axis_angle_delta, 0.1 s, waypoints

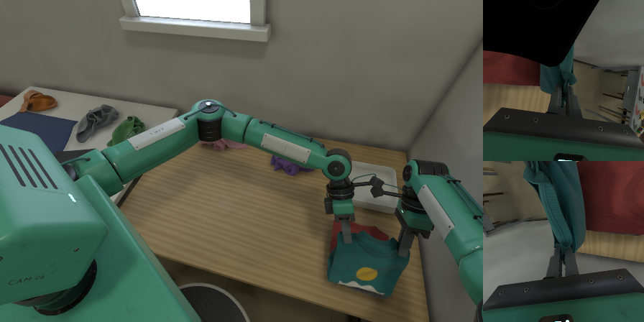R 623 -329 191, -46 -31 -83, 74 38 -56, 7. L 553 -211 192, -30 -56 -77, -74 -38 56, 9. Base. Camera 176 -241 871, 41 49 -77, 73 -69 -5

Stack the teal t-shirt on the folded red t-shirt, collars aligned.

right position: 2.3 1.5 -2.1; rotation: -0.14 -0.70 0.69 0.4; gripper: 0.6
left position: 2.4 1.4 -2.2; gripper: 0.5
base: 0.0 0.0 0.0
